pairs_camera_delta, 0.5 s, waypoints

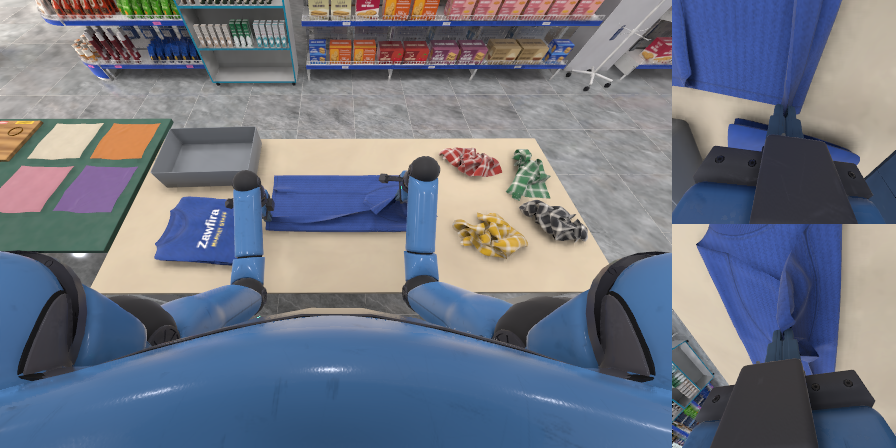R 232 -100 812, 0 18 98, 0 98 -18, 4. L -262 -26 857, -1 42 91, 1 91 -42, 5. Base. Head 0 62. Camera 810, 0 -47 -88

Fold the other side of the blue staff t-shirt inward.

R: position x=+0 y=-27 z=+63 rotation rx=-5.6 ry=+0.0 rz=+0.0 grip=-4 | L: position x=+0 y=-8 z=+22 rotation rx=-1.4 ry=+0.0 rz=+0.0 grip=-1 | base forward=+0 left=+0 turn_left=+0.0
